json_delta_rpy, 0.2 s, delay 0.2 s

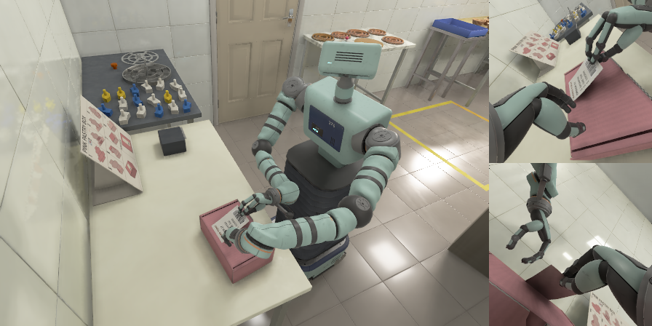R 574 124 135, 90 -2 -43, 43 -5 90, 0, tips 13 33 104, 17 41 105, 4 43 105. L 649 214 122, -11 -3 -99, -32 95 0, 30, tips 13 -19 104, 18 -61 105, 3 -61 105. Base. Camera 895 595 871, -41 -62 -67, -85 52 5

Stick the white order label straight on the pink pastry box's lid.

{"right": {"position": {"x": -0.6, "y": -0.5, "z": -2.1}}, "left": {"position": {"x": 1.0, "y": -7.4, "z": -1.7}}}
